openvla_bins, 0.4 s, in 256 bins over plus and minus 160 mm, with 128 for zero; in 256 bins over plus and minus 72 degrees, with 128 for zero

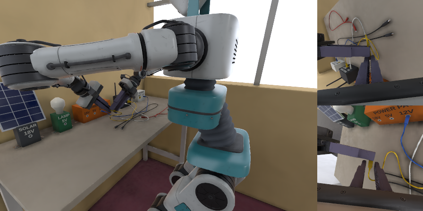R -238 20 778, -50 81 -31, 26 48 84, 24. L -268 19 784, 33 49 81, -36 86 -37, 6. Base. Camera 352, 2 -95 -30

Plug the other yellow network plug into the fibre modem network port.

127 130 127 128 128 128 1 128 128 128 128 128 128 0 128 128 128
